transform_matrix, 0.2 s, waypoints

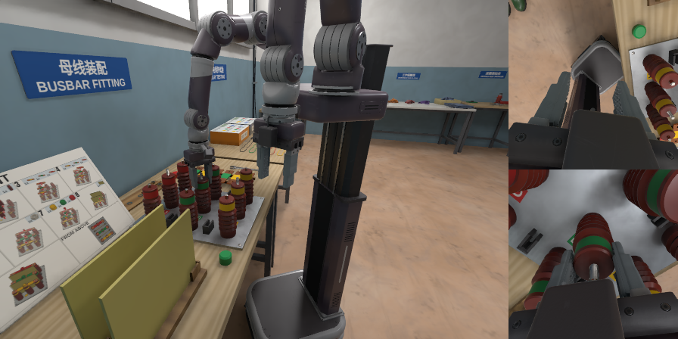R 413 -17 980, 0 0 -100, -90 -43 0, 47. L 271 327 1136, 1 1 -100, 56 -83 0, 56. Base. Camera 450 766 1351, -26 -88 -39, -96 28 1
right matrix: 0.433 -0.901 0.000 0.413 -0.901 -0.433 -0.003 -0.017 0.003 0.002 -1.000 0.980; gripper: 0.047
left matrix: 0.832 0.555 0.008 0.271 0.555 -0.832 0.009 0.327 0.012 -0.003 -1.000 1.136; gripper: 0.056
base: 0.000 0.000 0.000

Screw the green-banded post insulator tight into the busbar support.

right matrix: -0.057 -0.998 -0.003 0.413 -0.998 0.057 -0.004 -0.017 0.004 0.003 -1.000 0.979; gripper: 0.041
left matrix: 0.839 0.544 0.009 0.271 0.544 -0.839 0.010 0.327 0.013 -0.004 -1.000 1.136
